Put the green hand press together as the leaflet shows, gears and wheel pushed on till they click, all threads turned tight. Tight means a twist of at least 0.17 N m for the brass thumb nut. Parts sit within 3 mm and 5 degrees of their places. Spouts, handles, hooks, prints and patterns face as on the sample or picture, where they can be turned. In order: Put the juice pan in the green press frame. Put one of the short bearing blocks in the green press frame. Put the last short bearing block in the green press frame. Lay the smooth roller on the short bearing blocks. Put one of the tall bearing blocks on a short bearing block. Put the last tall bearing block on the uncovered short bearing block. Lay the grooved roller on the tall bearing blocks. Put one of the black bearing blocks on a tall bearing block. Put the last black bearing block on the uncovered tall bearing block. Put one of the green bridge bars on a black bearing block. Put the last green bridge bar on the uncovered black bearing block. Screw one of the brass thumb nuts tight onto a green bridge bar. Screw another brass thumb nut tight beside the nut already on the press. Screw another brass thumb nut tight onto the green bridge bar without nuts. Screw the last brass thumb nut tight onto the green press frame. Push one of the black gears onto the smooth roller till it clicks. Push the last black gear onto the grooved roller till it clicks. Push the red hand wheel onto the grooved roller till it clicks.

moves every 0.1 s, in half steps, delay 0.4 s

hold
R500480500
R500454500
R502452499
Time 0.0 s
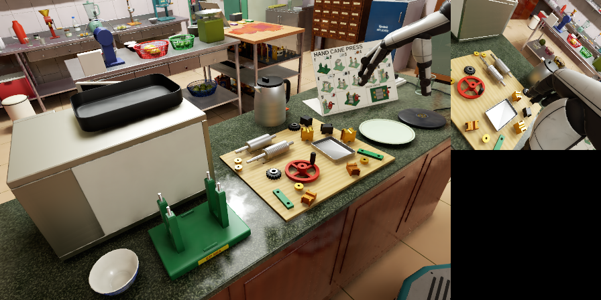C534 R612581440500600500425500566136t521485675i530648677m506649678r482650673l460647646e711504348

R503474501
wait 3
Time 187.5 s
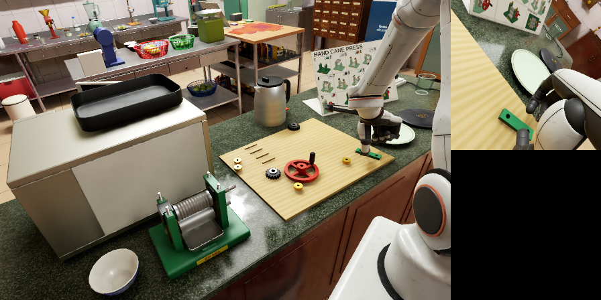C534 R616647453513599493568496573018t524539655i524595656m509562606r486557594l470556585e583503366

R502510499
R502518499
R502522499
R500522500502502499500
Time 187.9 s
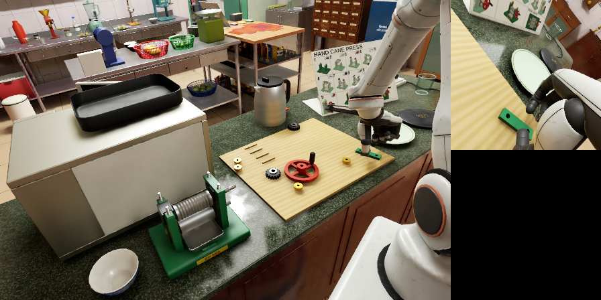C534 R616648453513599493568496574018t524539655i524595656m509562606r486557594l470556585e583503366

R500518500
R499512498
R501506497
hold
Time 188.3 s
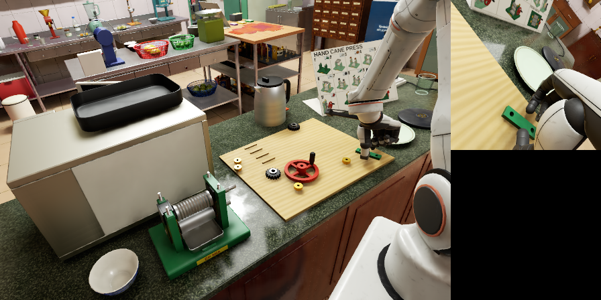C534 R617652453513599493568497573018t524539655i524595656m509562606r486557594l470556585e584505369

Rt500500501
Ri500499501
hold
Rt500503500i500496500
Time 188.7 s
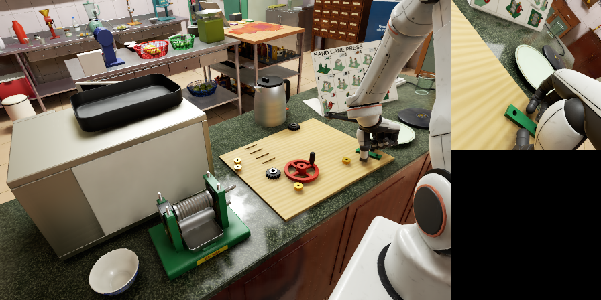C534 R617654454513599494568496573018t524539654i524595656m509562606r486557594l470556585e584507371

Rt500504500i500495500
R499502496
Rt500503500i501495500
Ri501495500
Rt500502500i501495500
Rt500497500i500495500
Ri500495500
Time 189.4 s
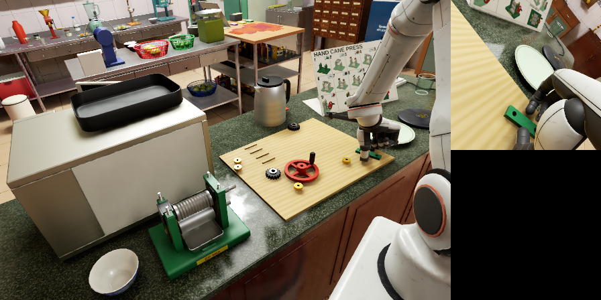C534 R617654454513599494568496573014t524542654i524592656m509561606r486557594l470556585e584507371

Ri500495500
Ri501495500
Ri501495500
R498504497i501495500
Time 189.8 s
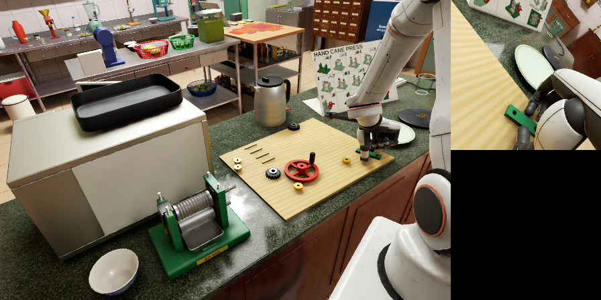C534 R617654454513599494568495573010t524543654i525588657m509561606r486557594l470556585e584507371

Rt500503500i500499499
Rt500507499i500496498m500500498r500500498l500500498
Rt501511497i501492496m500499495r500500496l501500496
Rt501511496i502490495r500500496
Rm500500495r500500496l501501496
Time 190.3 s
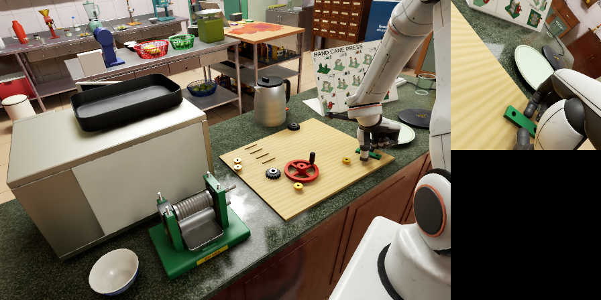C534 R617653454513599494568495573010t524541654i526584657m509561606r486557594l470556585e584507371

Rt501510497i502490496m500500495r500500496l501501496
Rm500500495r500501496
Rm500500496r500501496l500501497
Rm500500496r500501496l500501497
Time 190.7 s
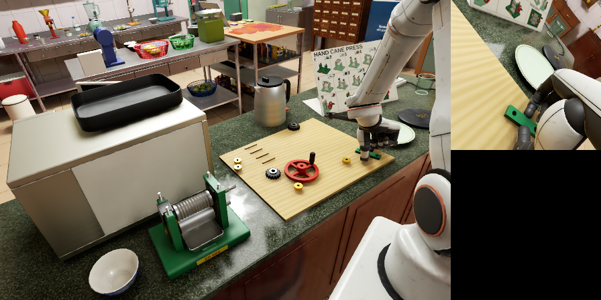C534 R617654454513599494568496573006t524545654i526583656m509561600r486557589l470556580e584507371

Rm500500496r500501496l500501497
Rm500501497r499501497l500501497
R499498498
R498482497m500502498r499502498l500501498
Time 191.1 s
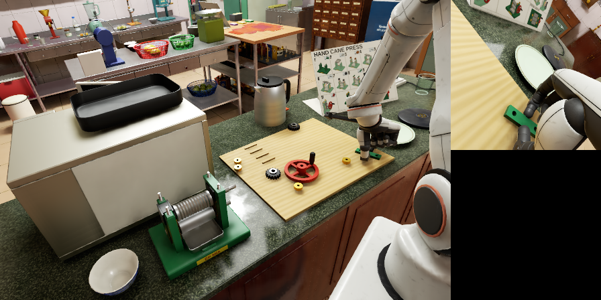C534 R617654454513599494568496573006t524545654i526583656m509561595r486558585l470557576e584507371

R489464491
R457448476500502500500
R424444459500504500500
R402450448500504500500
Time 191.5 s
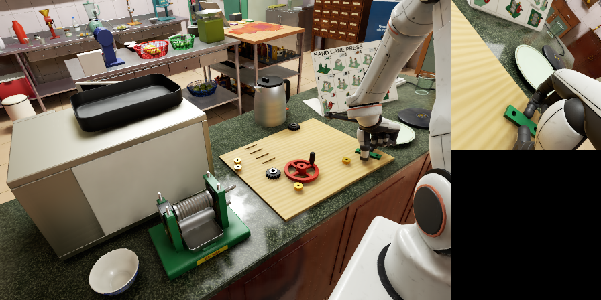C534 R617653454513599493568496573006t524545654i526582656m509562591r486559581l469559573e584507371

R396458442498504501500
R393464442497506502500
R393466442497506502500
R391466441497506502500
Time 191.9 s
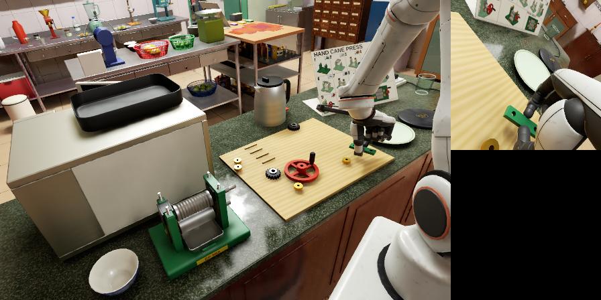C534 R606643448513599494570495572007t524545655i526582656m509563590r485560580l469559572e580501362

R392464440497506502500
R396466442497504502500
R394466443497504502500
R394466443497506502500
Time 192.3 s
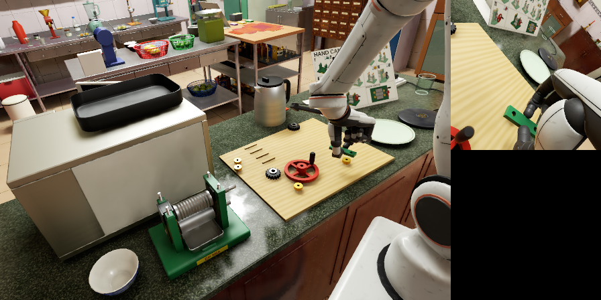C534 R583635436513599494572495569007t524545655i526582656m509563590r485560580l469559572e572495349

R394466443495506503500
R394466443495504503500
R393464444497504502500
R394464443497506502500
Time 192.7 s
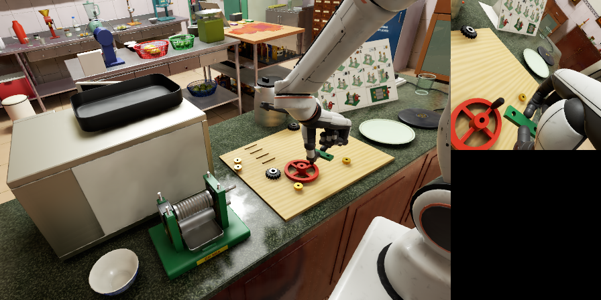C534 R560628424513599494575494566007t524545655i526582656m509563590r485560580l469559572e568493340

R393464442495506503500
R394466443495506503500
R392466443497506502500
R392464443497506502500
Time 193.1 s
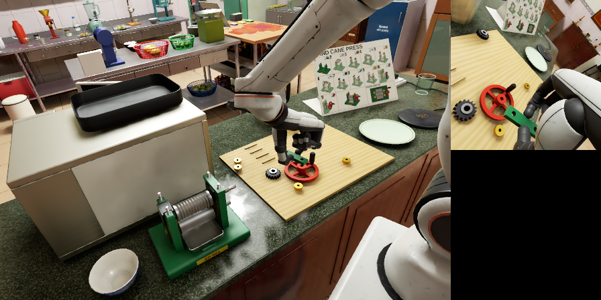C534 R537620412513599494578494563007t524545655i526582656m509563590r485560580l469559572e564492335

R394464443497504502500
R397466444497504502500
R397466444497506502500
R393464442497506502500
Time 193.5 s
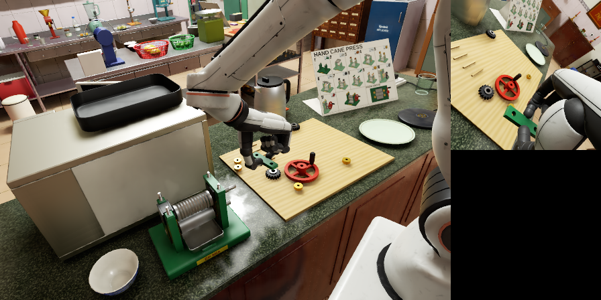C534 R514613399512599493580494559007t524545655i526582656m509563590r485560580l469559572e557494334

R396466445498506504500
R396468445498506504500
R394470443
R394480443498504501500
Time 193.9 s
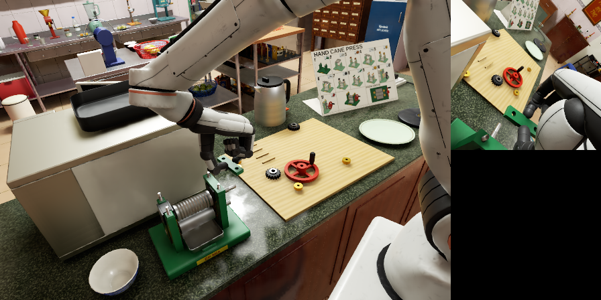C534 R491605387512599492583495556007t524545655i526582656m509563590r485560580l469559572e546497333

R402496448498506501500
R423526458
R447546471
R476544485
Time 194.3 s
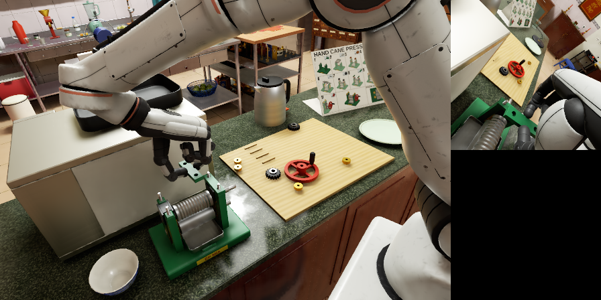C534 R468599375511599491585495553007t524545655i526582656m509563590r485560580l469559572e533504332

R493530497
R503514501
R504502502499502503500
R501496502
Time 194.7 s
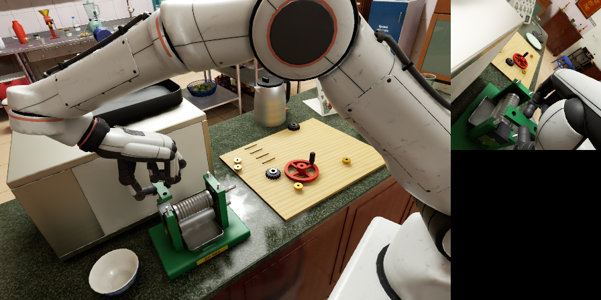C534 R453605367512599490586495551007t524545655i526582656m509563590r485560580l469559572e519515331

hold
R503500501
R504506502501504502500
R503516505503506501500
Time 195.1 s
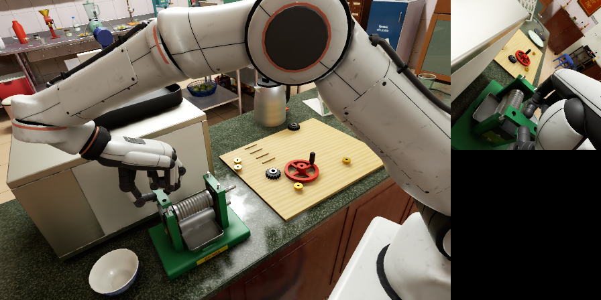C534 R453608367510599490586496551007t524545655i526582656m509563590r485560580l469559572e517516331

R503526505
R501530502
R503526501
R503522501
